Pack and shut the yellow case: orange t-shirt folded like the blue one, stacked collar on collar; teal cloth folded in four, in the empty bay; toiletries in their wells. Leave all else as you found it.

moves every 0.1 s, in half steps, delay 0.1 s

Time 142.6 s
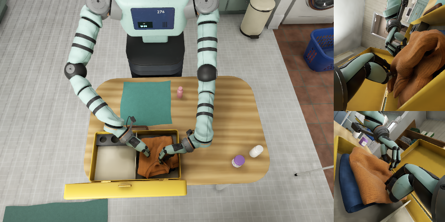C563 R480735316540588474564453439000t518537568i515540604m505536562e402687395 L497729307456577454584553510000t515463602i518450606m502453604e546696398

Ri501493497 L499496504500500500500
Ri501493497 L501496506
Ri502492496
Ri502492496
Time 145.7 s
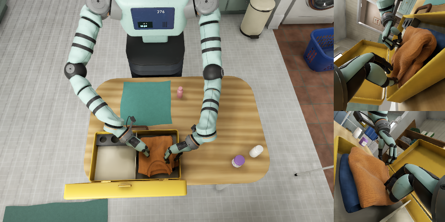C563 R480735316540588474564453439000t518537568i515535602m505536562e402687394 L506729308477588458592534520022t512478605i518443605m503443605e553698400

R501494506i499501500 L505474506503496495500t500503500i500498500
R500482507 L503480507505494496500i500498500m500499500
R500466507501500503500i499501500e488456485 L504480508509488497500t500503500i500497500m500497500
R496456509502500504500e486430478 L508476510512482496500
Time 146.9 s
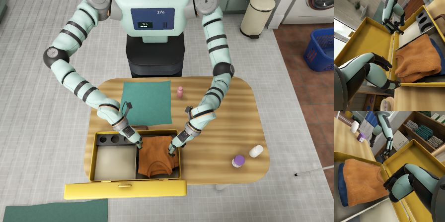C563 R472715321519597486564477426000t518537568i515538604m505536562e393661390 L512714316499599483578511562042t513488605i518433605m503433605e564692399

R464472517515508517500 L512474525518476498500t500503500i500497500m500497500
R464480514513506516500 L510478524518478498500
R468486512512506515500 L510482521516482498500t500502500
R473492511509506511500 L508486517511486498500
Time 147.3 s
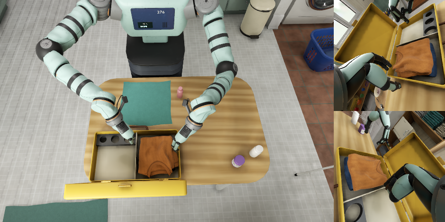C563 R463709325506600496561493421000t518537568i514541605m505536562e391652391 L515709321502600498565500576049t513491605i518430605m503430605e566689398

R484494509505502506500 L505490511507492500500
hold
hold
L501498503501500498500
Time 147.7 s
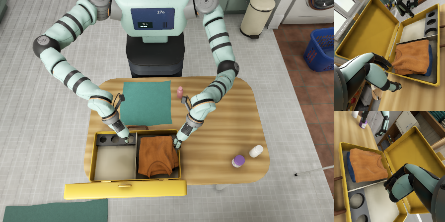C563 R459709326500600500560500420000t518537568i514541605m505536562e390650392 L516707324503600504560495580050t513492605i518429605m503429605e567688398

hold
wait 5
Rt500500502i500502501m500500501
Rt499498515i499514503m500501510
Rt497484532i500532503m499508527
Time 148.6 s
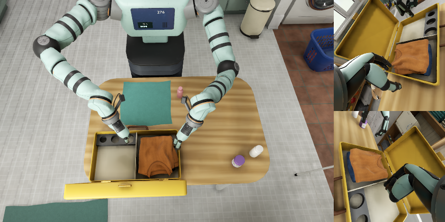C563 R459709326500600500560500420000t518537568i514541605m505536562e390650392 L516707324504600504560494580050t513492605i518429605m503429605e567687397

Rt496464534i501541500m498532539
Rt496456521i503532498m499550532
Ri504523496m500539517
Rt499482499m500524502
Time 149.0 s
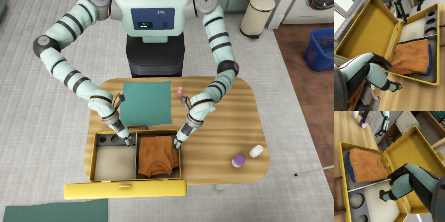C563 R459709326500600500560500420049t514508605i515577607m503562603e390650392 L516707324504600504560494580050t513492605i518429605m503429605e567687397

Rt500492498m500511499
hold
hold
Rt500499500
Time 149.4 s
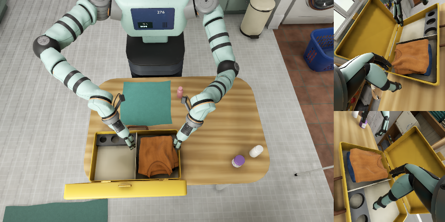C563 R459709326500600500560500420081t513490603i518589604m503589605e390650392 L516707324504600504560494580050t513492605i518429605m503429605e567687397

hold
B499498500
B496489500
L498496503 B490475500
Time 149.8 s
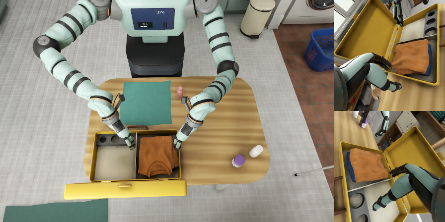C563 R459709326500600500560500420081t513489603i518589604m503589605e390650392 L516708324503600504560495580050t513492605i518429605m503429605e566687398

B485463499
L482490509498500499500 B482456499
B481455499
L502498501 B484460499
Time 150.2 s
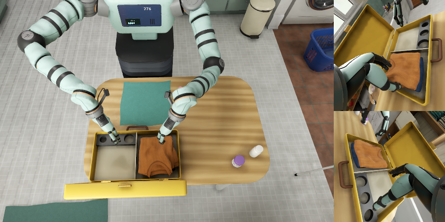C563 R440709333501600500560500420081t513489603i518589604m503589605e374649398 L497707331503600504560495580050t513492605i518429605m503429605e551687403

B489471499
B494486500
hold
hold
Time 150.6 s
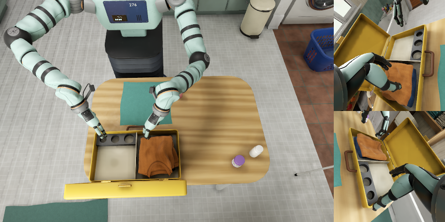C563 R430709337500600500560500420081t513489603i518589604m503589605e362650402 L487708334503600504560495580050t513492605i518429605m503429605e538688408

hold
hold
hold
hold
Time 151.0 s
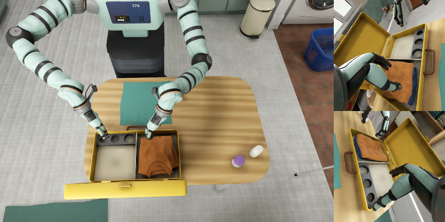C563 R431709337500600500559500420081t513489603i518589604m503589605e361650403 L487708334503600504560495580050t513492605i518429605m503429605e538688408

hold
hold
R509498518500496500500t500501500i500499500m500499500 L502498508500504500500
R515498539500492500500t500503501i500497501m500497500 L498500518499508502500
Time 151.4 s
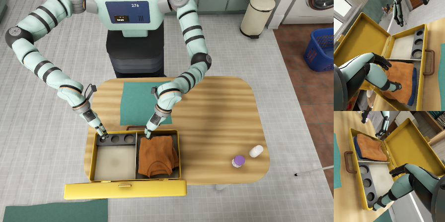C563 R431709337500600500560500420081t513489603i518589604m503589605e361650403 L487708334503600504560495580050t513492605i518429605m503429605e538688408

R521498555500488500500t500505501i500497501 L495502528499512502500
R529498571500482500500t500506501i500495501m500497500 L495504533499516502500
R537502581500478500500t500506501i500497501 L495510535499520502500
R543506587500478500500t500514502i500491502m500495501 L494512537498522503500
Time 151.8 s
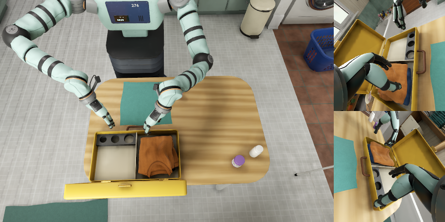C563 R437709353500600499570499429076t513496605i518584606m503586605e358649405 L486710341503600502570497571050t513492605i518429605m503429605e542691411

R544510588501478498500t500503500i500497500m500495500 L491514538498522503500
R544512588501476498500t500502499m500495500 L491516538501522503500
R545514586500476500500t500499499m500496500 L490516537501522503500
R546514585500476500500t500502499i500497499m500495500 L488518535499522502500
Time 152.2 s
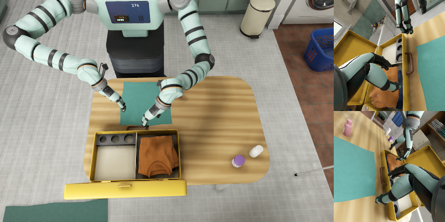C563 R447713372501600499582499442067t513501605i518580606m503580605e358651404 L484714349501600501581499559050t513492605i518429605m503429605e544696415

R548516583501476498500t500504500i500498499m500495500 L486520534499522502500
R546518582501476498500t500505500i500495500m500495500 L486520534498522503500
R547518580500476500500t500505500i500496500m500495500e531516483 L486520534499522504500
R548520579500476500500i500495500m500496500 L486520531501522503500
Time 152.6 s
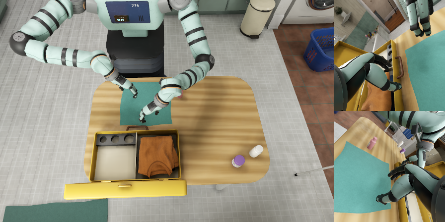C563 R456716387501600499590498456058t513505604i518576605m503575605e362655402 L481718355499600499589501546050t513492605i518429605m503429605e545699418

R548526576501476498500i500496500m500497500 L484524530499524502500
R547532573501474498500t500508500i500496500m500497500 L484528530500522500500
R546532568501476498500t499500500i500499500m500499500 L484526528500520500500
R542532560501480498500 L484524523500518500500e484518509
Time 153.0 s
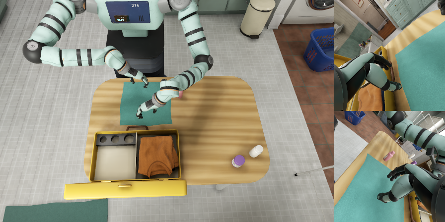C563 R467723404502600499597498474048t513510604i518571605m504571605e372662399 L478724362498600499595502530050t513492605i518429605m503429605e544703421

R532526546500484500500 L488520518500514500500
R522518532500488500500t500498500 L491512513500510500500
R510508517 L494504508
R503500507
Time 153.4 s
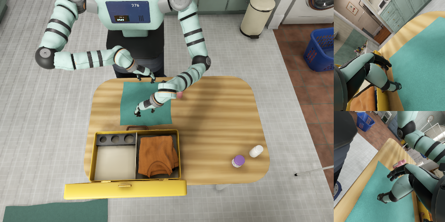C563 R474729412502600500599498485051t512508604i518571605m504571605e380669397 L475729365498600499598502520050t513492605i518429605m503429605e542706422

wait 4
R499498502
hold
R499498502
R499498502
hold
R499500502 L499500502
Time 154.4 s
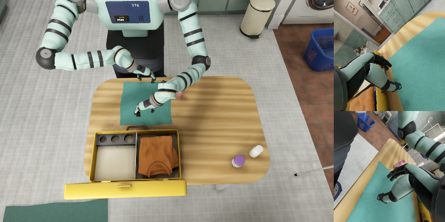C563 R474729412502600500599498485051t512508604i518571605m504571605e380669397 L475729365498600499598502520050t513492605i518429605m503429605e542706423

R499512502498498499500 L498512499500502500500
R498524499 L499524497
R498530499500498500500 L498530496500502500500
R498530499500498500500 L497530498
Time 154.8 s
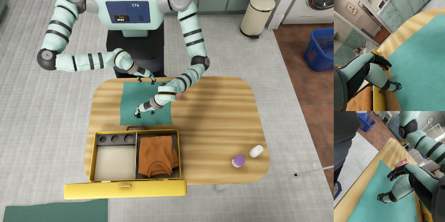C563 R474733412502600499599497486051t512508604i518571605m504571605e380672398 L475733364498600500598502519050t513492605i518429605m503429605e541707423

R498530499 L497530498500502500500
R498530499498498499500 L499528497
R500522500 L498522499
R500514500 L499516502
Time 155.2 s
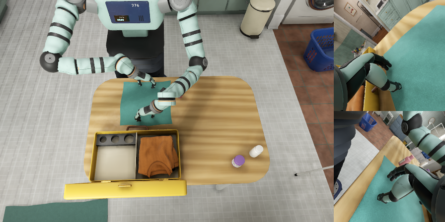C563 R474741411503600499599497488051t512508604i518571605m504571605e380678399 L475741363497600500598503518050t513492605i518429605m503429605e538710424

R499510502 L501510503
R501506503500500500500 L501504503
R501502503 L499502502
R499504502
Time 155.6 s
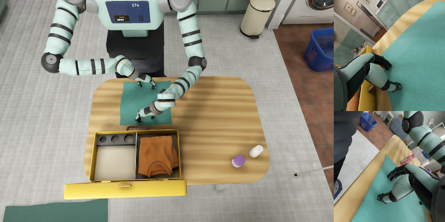C563 R474742411503600499599497488051t512507604i518571605m504571605e380679400 L475742363498600500598502518050t512492605i518429605m503429605e538710425

hold
Rt502500500 L502504501499502502500
hold
hold
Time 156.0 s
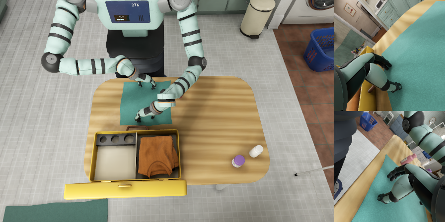C563 R474742411502600499599498488051t511507604i518571605m504571605e380679400 L475742363498600499598503517051t512492605i518429605m503429605e538710425

Rt503500501 L500504500501500498500
Rt502503501i500497500m500498500 Lt500498500i500502500m500502500
Rt502510500i500495500m500497500 Lt500491500i500506500m500503500
Rt502520498i500488499m500494499 L501502503500500500500t501482498i500512499m500506499
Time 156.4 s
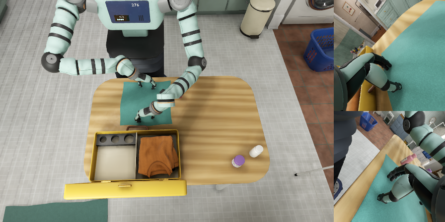C563 R474742411502600499599498488050t512508605i518570605m504570605e380679400 L475742363499600500598501517050t513493605i518430605m503430605e538710424

Rt503530493i500483497m500491498 Lt501475496i500515498m500508498
Rt501498500i500503500m500501500 Lt501482497i500510499m500507499
Rt500486502 Lt500492499m500506500
Rt499481503i500513502m500506502 Lt500501501m500504501
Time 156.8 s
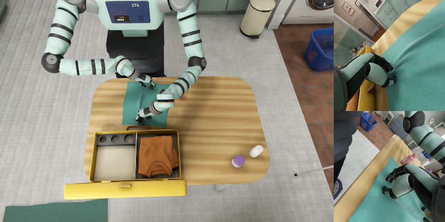C563 R474743411503600499599497488026t514524603i518560604m504565604e380679400 L475743363499600500598501517018t514471602i518444604m503438604e538710424

Rt499484501i500508500 Lt500504502m500503501
Rt500489500i500499500m500499500 Lt500504501
Lt500506501i500497501m500499501
Rt500493501m500498500 Lt499510501i500492501m500495500
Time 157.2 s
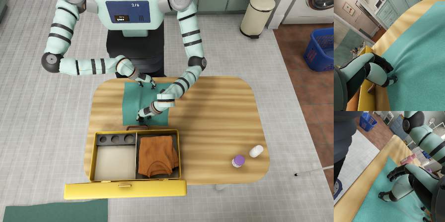C563 R474742411503600499599497488044t512512604i518569605m504568606e380679400 L475743363498600500598502517018t513474603i518445604m503441605e538710425

Rm500499500 Lt499513501i500489501m500493500
Lt499513501i500490501m500492501
Rt501498500i500499500 Lt500511501i500493501
Rt501507499i500495499m500497499 Lt500509500i500495500
